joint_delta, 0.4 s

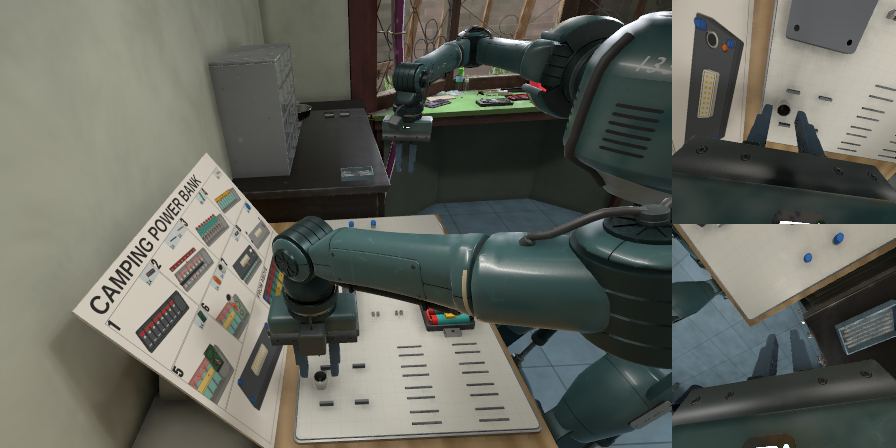R joints 100 76 -105 126 -91 85 -24, 352 -312 138, 0 0 -100, 96 -28 0, 18. L joints 85 29 -101 67 -89 75 -52, 569 191 49, 0 0 -100, -100 2 0, 33. Torso joints 346. Base. Camera 530 539 499, 0 -86 -52, -100 3 -5

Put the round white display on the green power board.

R500500500501499501501500 L483490498476500491482500 B500500500
